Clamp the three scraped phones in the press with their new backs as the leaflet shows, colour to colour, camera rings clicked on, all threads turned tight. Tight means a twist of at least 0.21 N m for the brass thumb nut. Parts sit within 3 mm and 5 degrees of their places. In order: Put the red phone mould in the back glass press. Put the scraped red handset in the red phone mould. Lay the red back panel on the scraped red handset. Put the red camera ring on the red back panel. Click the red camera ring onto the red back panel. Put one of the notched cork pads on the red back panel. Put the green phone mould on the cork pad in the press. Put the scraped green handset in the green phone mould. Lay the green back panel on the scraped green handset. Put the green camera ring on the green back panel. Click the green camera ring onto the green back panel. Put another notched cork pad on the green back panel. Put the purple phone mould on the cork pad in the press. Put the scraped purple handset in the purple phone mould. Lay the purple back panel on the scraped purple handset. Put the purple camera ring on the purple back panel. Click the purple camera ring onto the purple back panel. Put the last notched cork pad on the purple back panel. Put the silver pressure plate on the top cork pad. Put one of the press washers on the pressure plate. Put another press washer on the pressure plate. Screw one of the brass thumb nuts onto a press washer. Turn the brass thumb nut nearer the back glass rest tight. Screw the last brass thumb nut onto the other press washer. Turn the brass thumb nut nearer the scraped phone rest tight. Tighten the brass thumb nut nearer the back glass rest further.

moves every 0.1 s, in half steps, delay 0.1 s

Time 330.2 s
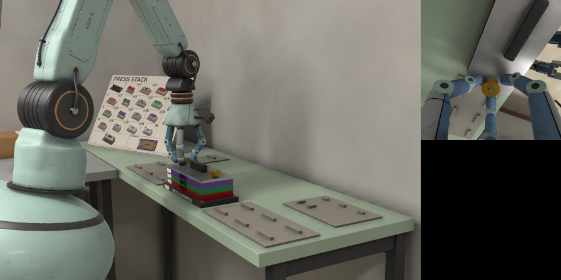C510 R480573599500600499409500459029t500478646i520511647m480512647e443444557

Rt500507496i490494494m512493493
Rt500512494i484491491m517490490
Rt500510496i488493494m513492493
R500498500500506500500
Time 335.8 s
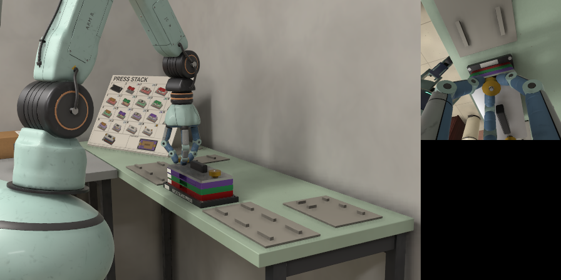C510 R480573599500600499595500469023t500481645i519507646m484507645e443444557

R501496503500504500500
R501496503500528500500
R502498501500552500500
R502498501501554498500
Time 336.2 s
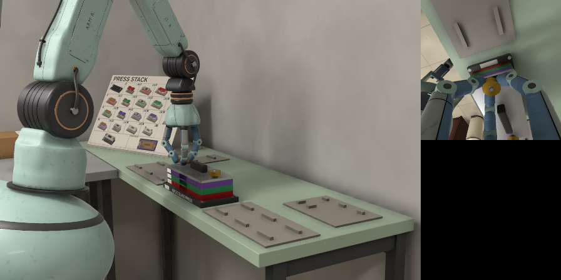C510 R480573599500600499594500466023t500481645i519508646m483507645e443444557

R502496501501546498500
R502496501502528501500i477496489
hold
R503498499i478498489m514489491
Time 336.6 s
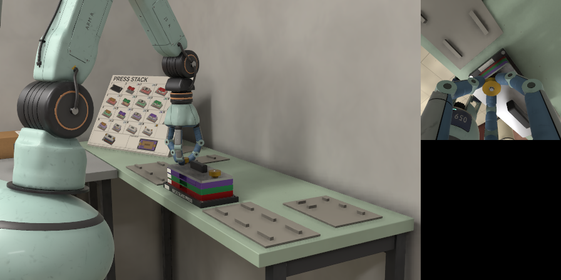C510 R480573599500600499575500434023t500481645i519505646m484510646e443444557

hold
R501498498500504500500
R501498498500528500500t501513493i477499489m514488491
R501498498500552500500
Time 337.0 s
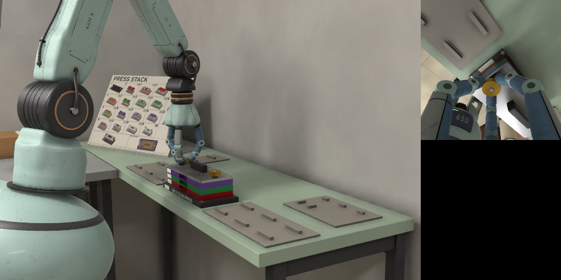C510 R480573599499600499574500433023t500481645i519505645m484510646e443444557

R501498498498556499500t501513494i477501489m514486491
R501498496498546499500t501512495i476503490m513483491
R501498496501528498500t501512495i475505490m511481491
Rt501512494i474507489m510479490
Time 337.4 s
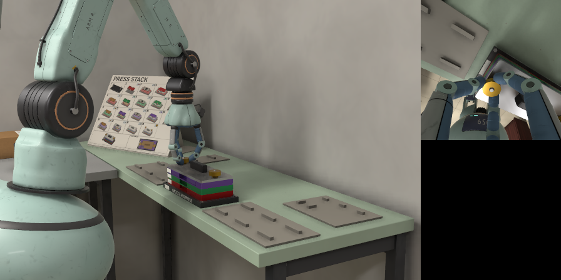C510 R480573599499600499546499411022t500482644i519502645m486515646e443444557

Rt501512494i475508490m509478490
hold
Rt501509496i481503493m510484493
Rt500503498i494501498m503494498
Rt500499500i501501500m499500500
Rt500497500i502502500m497501500
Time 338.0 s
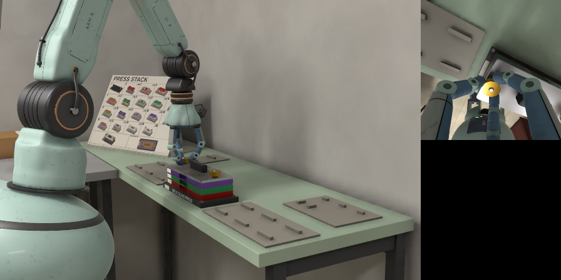C510 R480573599500600499542499409024t500481645i520501645m486515646e443444557

Rt500496500i503504500m495502500
Rt500492501i506508501m491501501
Rt500492501i506512501m492500501
Rt500496501i503509501m495499500
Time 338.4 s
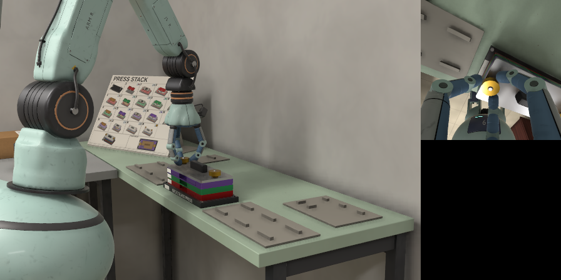C510 R480573599500600499541499409033t500476645i523505645m481517646e443444557

Ri500505501m497499500
Rm499499500
Ri499501500m499499500
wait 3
Rt500499500
hold
hold
R501480496500498500500
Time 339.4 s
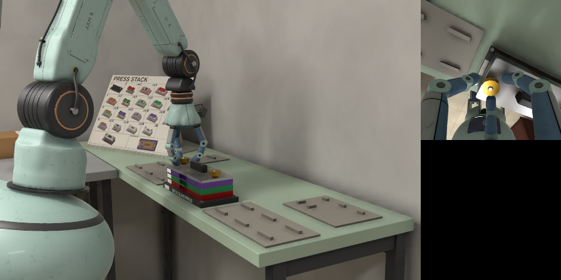C510 R480573599500600499541499409042t500471646i525514646m475515646e443444557

R505462493500494500500
R511462481500476500500
R517474470499454502500
R522488461499438502500
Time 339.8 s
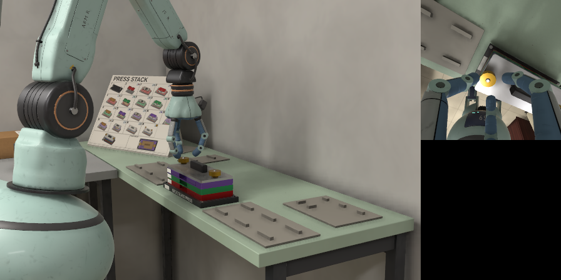C510 R481567597500600499548499412042t500471646i525514646m475515646e440442553

R524496457500430500500
R524500457500426500500
R521500459500424500500
R522500461500424500500
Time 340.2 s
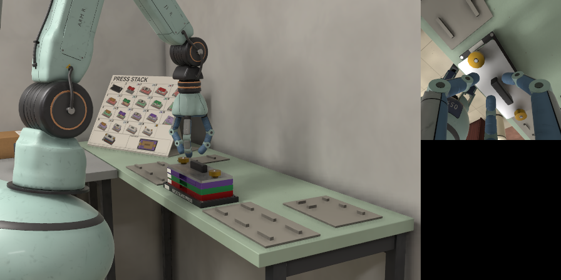C510 R486565588499600500585500447042t500471646i525514646m475515646e439441549

R522500463500426500500
R520500462498426499500
R520500462498426499500
R520500462500424500500
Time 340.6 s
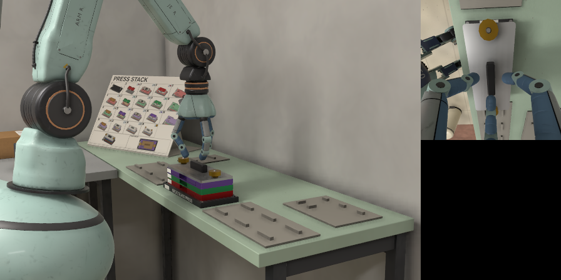C510 R491565580499600500600501500042t500471646i525514646m475515646e439440548

R520500462500426500500
R522500461500426500500
R523500459500426500500
R524502457500426500500
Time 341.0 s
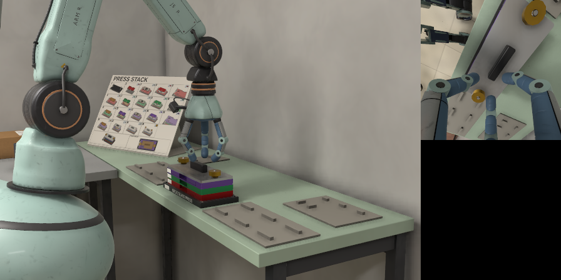C510 R495565572499600500588501548042t500471646i525514646m475515646e440440546

R524502456500428500500
R520506462500442500500
R513510475498460499500
R507508486499478497500
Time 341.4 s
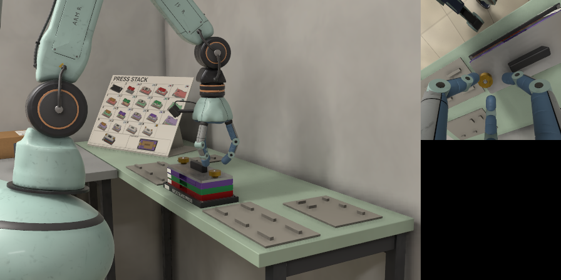C510 R500566562498600500548500588042t500471646i525514646m475515646e443441546

R504502495501490498500
hold
R500500500
hold
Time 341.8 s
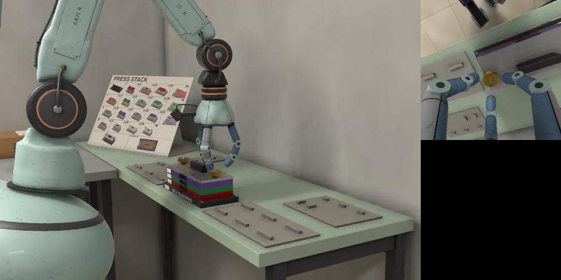C510 R501567561499600500538500593042t500471646i525514646m475515646e444441546

hold
R498514499
R498526499
R500530500498500499500
R500524500
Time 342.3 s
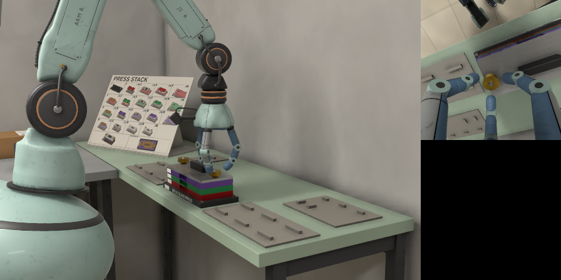C510 R501569560499600500538500592042t500471646i525514646m475515646e445442546

R500514500
hold
hold
hold
Rt500502500i499500500m501499500
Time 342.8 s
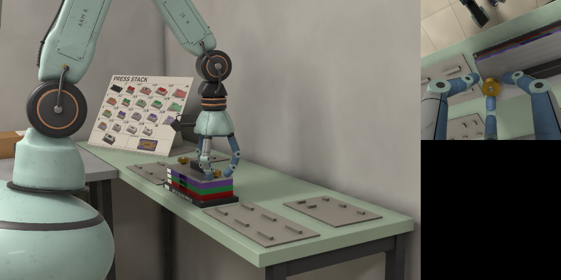C510 R501573560499600499538501592042t500471646i525514646m475515646e448443547

Rt500512500i490495500m509494500
hold
Rt500502500i498499500m502499500
Rt500504498i494496497m506497497
Rt500510495i487492493m513493493
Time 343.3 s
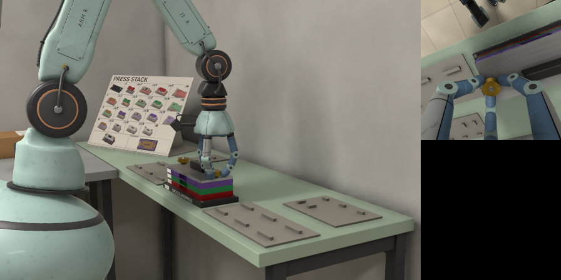C510 R501573560500600499538501592027t500480647i519511647m481510647e448443547

Rt500516493i480488489m520489489
R500500500501508498500
R500500500501546498500
R500500500500580500500i481490490
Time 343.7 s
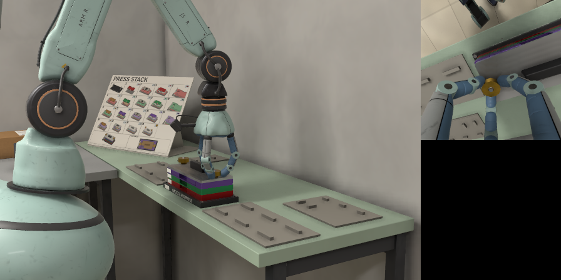C510 R501573560500600499540500592023t500481646i518510646m483510645e448443547

R500500500500562500500m517488490
R500500500500524500500
hold
hold
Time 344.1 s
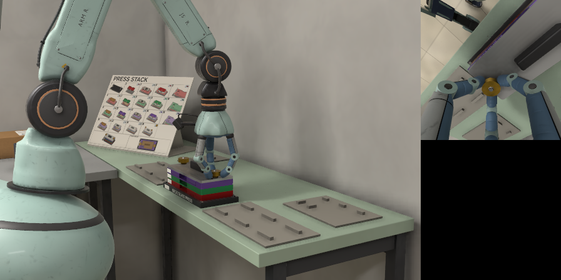C510 R501573560500600499572500569023t500481646i518509646m484511645e448443547

R500500500500546500500
R500500500500586500500i480491489m515487490
R499500502500564500500
R499500502501522498500
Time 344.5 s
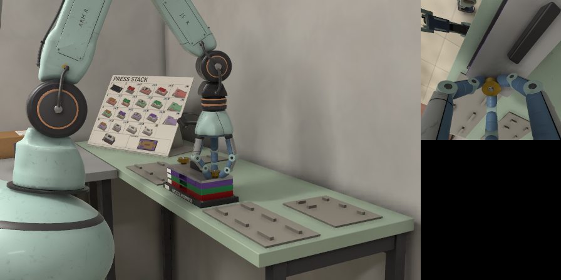C510 R501573560500600499586501550023t500481646i518509646m485511645e448443547

hold
hold
hold
hold
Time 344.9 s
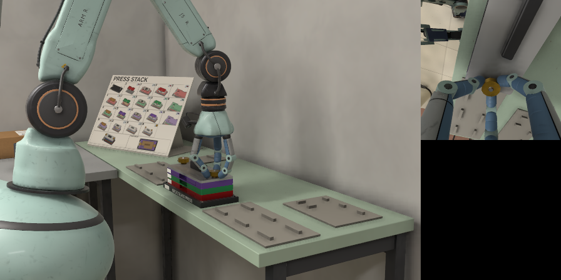C510 R501573560500600499594500534023t500481646i518510645m484510645e448443547

R500500500500546500500
R500500500502586501500i481492490m515487490
R500500500502564501500
R500498500500524500500
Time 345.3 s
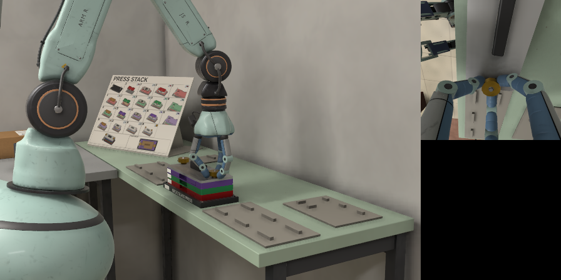C510 R501573560500600500600500503023t500481646i518509645m484511645e448443547

Ri480493490m514485491
hold
hold
hold
R500500500500548500500
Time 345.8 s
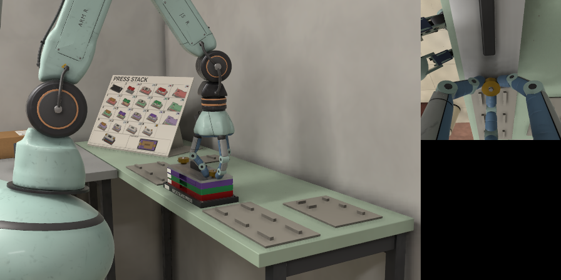C510 R501573560500600500600500493023t500481646i518510645m484510645e448443547

R500500500500586500500
R499500502500562500500
R499500502501524498500
Rm513484490
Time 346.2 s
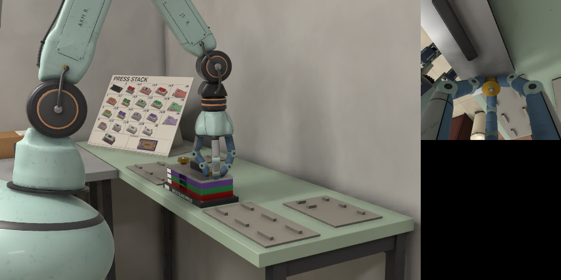C510 R501573560500600500588500453023t500481646i518510645m484511645e448443547

hold
hold
hold
hold
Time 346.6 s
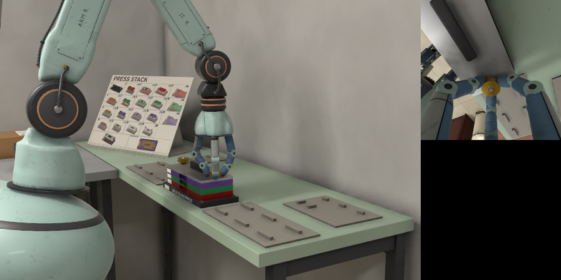C510 R501573560500600500588500453023t500481646i517510645m484510645e448443547

hold
hold
hold
hold
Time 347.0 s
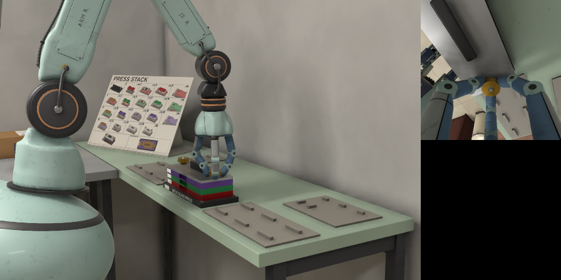C510 R501573560500600500588500453023t500481646i517511645m483510646e448443547

hold
R500500500500548500500
R500500500500586500500
R500500500500564500500m513483490
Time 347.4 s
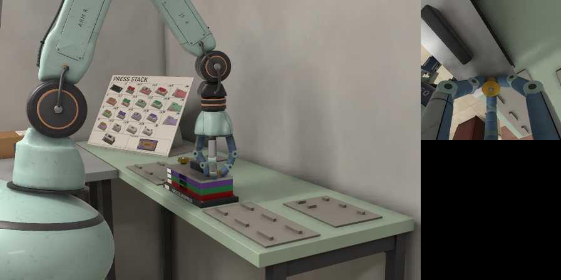C510 R501573560500600500575500434023t500481646i518509645m485511645e448443547

hold
R502500501500506500500i479496490m511480490
hold
R501500503500506500500
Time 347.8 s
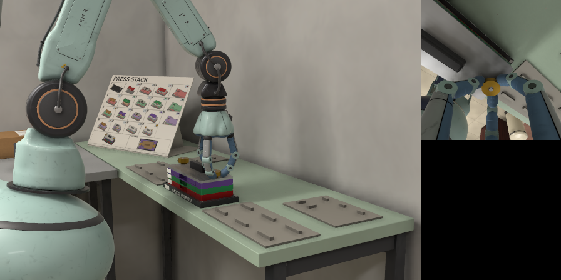C510 R501573560500600500561500421023t500481646i518508645m485512645e448443547

R499500502500528500500
R500500500500552500500t501514493m511479490
R502500501500558500500
R502498501501548498500t501515493i479497490m510479490
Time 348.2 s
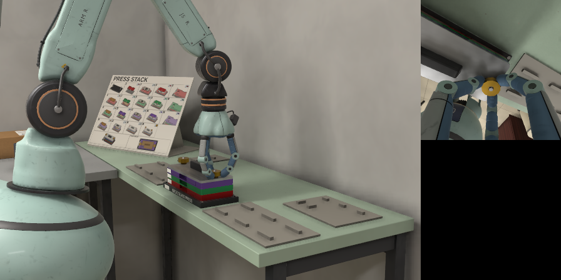C510 R501573560499600500540500408023t500481646i519508645m483507645e448443547

R502498501501528498500t501514493i478497490m514489491
R503500499500512500500t501514493m515491492
hold
hold
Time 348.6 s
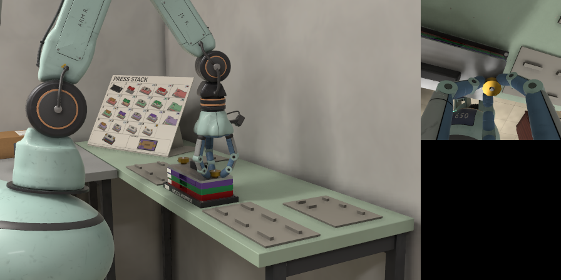C510 R501573561500600500524500403023t500481645i519508646m482504645e448443547

Rt501514493i477497489m515492491
R503500499500516500500t501514493m516493491
R503500499500542500500
R503498499500556500500t501514493i477497490m516494492
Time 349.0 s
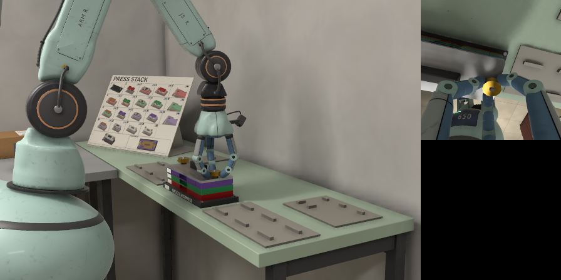C510 R501573561499600500520500402022t500482645i519508646m482504645e448443547

R503498499500554500500
R503500497498540499500
R501500496498520499500t501513493i476499489m517489490
Rt501513494i477501490
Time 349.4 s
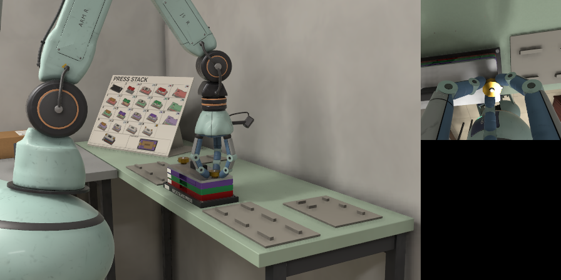C510 R501573561500600499483499401022t500482645i518506645m482509646e448443547

hold
Rt501512494i476502490
Rt500506497i488499495m509494495
Rt500500499i500499500m501500500
Rt500498500i502501500m498501500
Rt500496500i503503500m497502500
Rt500490500i508508500m491506500
Rt500488501i508509501
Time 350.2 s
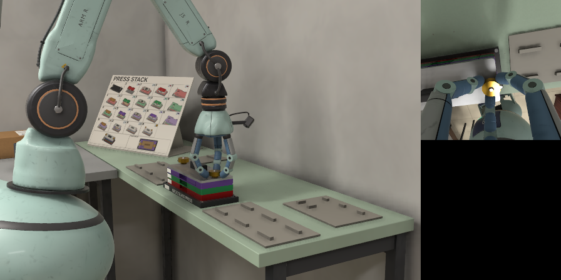C510 R501573561500600499482499402028t500479645i521506646m480510646e448443547

Rt500491501i506507501
Rt500496501i502504501
hold
Ri500501500
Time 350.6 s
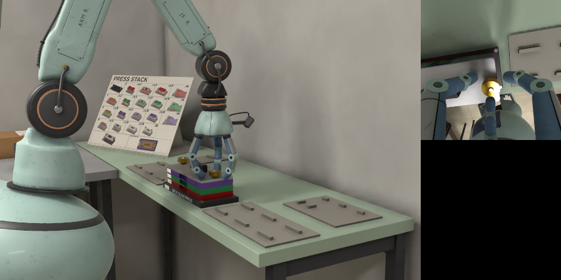C510 R501573561500600499482499402049t500468646i528516647m472516646e448443547

Ri500501500m500501501
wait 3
R500500500
R500498500500494500500m500501500
R500498500500460500500
R500500500500426500500
R500500500500410500500
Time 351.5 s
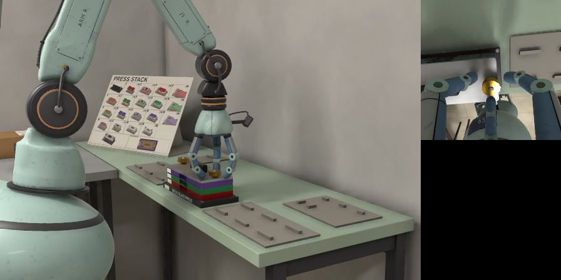C510 R501573561500600499495499400049t500467647i528516647m472516647e448443547

R500500500500408500500
R500500500500408500500
R500500500500406500500
R500500500500406500500
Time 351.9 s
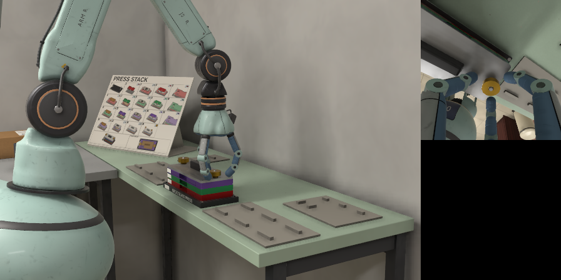C510 R501573561500600499559499419049t500467647i528516647m472517647e447443547

R500500500500408500500
R500500500499406502500
R500500500499414502500
R500500500500446500500
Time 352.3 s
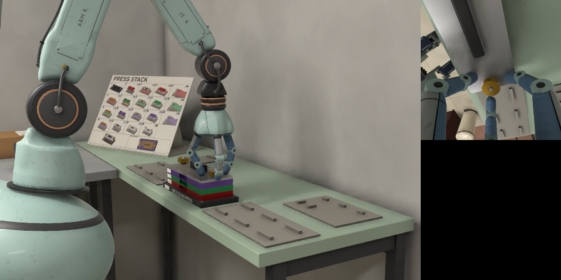C510 R501573561500600500597500477049t500467647i528516647m472517647e448443547

R500500500500482500500
R500500500500496500500
hold
hold
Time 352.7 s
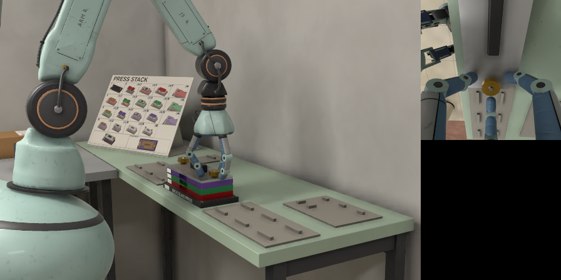C510 R501573561500600500600500502049t500467647i528516647m472517647e448443547

Rt500510500
Rt500517502
Rt500517501
Rt500514499
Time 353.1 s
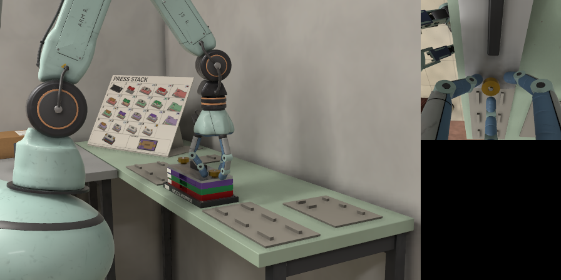C510 R501573561500600500600500502042t500479648i528516647m472517647e448443547

Rt500519496
Rt500525492
Rt500527489
Rt500531483
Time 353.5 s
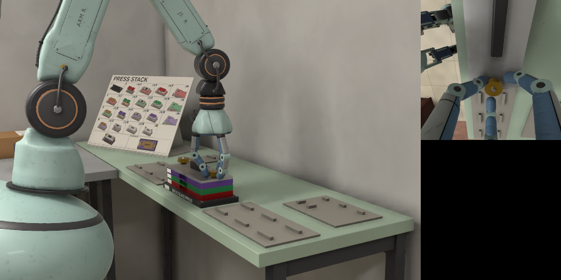C510 R499572561499600499600501502036t500487650i528516647m472517647e447442547

Rt500530479
Rt500526481
Rt500523482
Rt500521482
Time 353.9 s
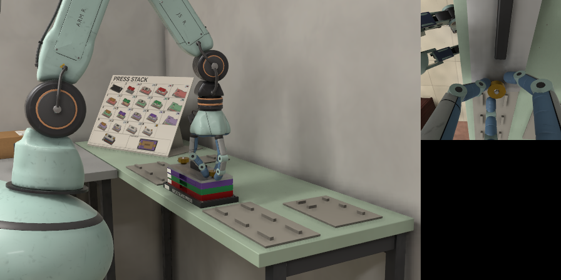C510 R498573561498600499600502502033t500491647i528516647m472517647e447443547

Rt500520482
R519498500501502496500t500521483
R517496500501522498500t500522485
R517496500499546497500t500524487
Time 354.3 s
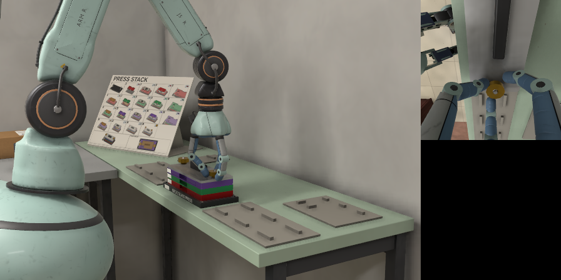C510 R499573561499600500600501501034t500489645i528514646m472517647e447443547

R517496500499554497500t500523490
R517496500499550497500t500521494
R517496500501534498500
Rt500521492
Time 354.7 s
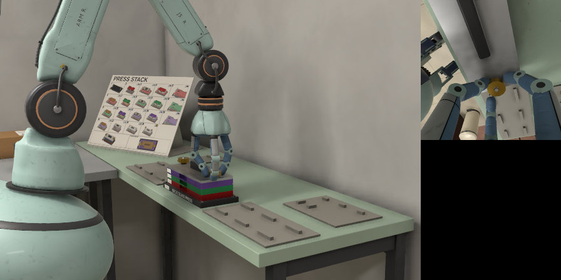C510 R499573560499600499593501464034t500489648i528516647m472517647e447442547

R516502502t500521489
Rt500521486
R516502502499502497500t500518484
R518502502499522496500t500514486
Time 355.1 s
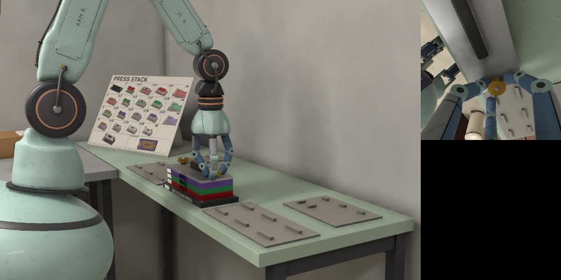C510 R499573560498600500592501461034t500490648i528516647m472517647e447442547

R518500502501546496500t500514485
R516498502501556498500t500516486
R515498501501552498500t500519489
R515496501501534498500t500521492
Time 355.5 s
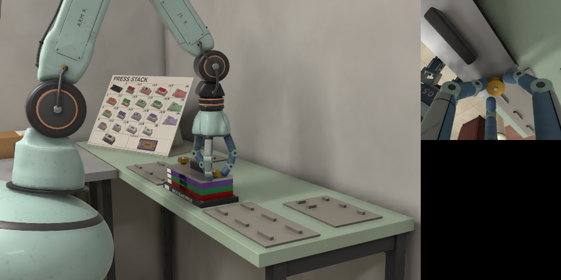C510 R499573560499600500578501438035t500488644i528515646m472517647e448443547

Rt500520495
R517498500499504497500
Rt500518492
hold
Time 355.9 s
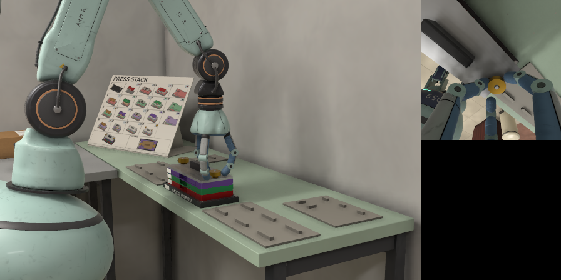C510 R499572561499600499568500427035t500490648i528516647m472517647e447442547

R518502498501502496500
R518502498501518496500
R519502500501538498500
R519502500501546498500
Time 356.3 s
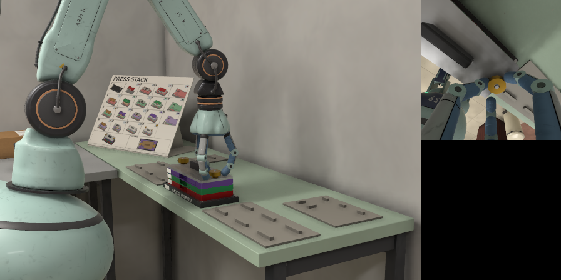C510 R498572561499600500562500421035t500490648i528516647m472517647e447442547

R520502499499542497500
R520502499499528496500
R522502499
hold
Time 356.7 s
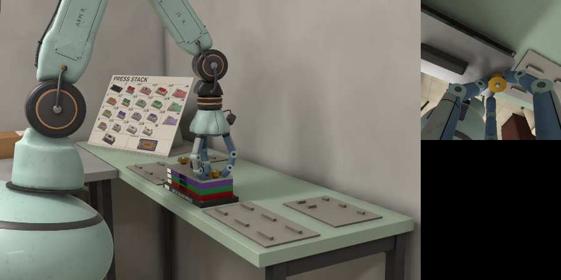C510 R498573561499600499541500409035t500490647i529516647m472517647e447442547

hold
R524502498501508498500
R522502497501512498500
R523502500499510496500
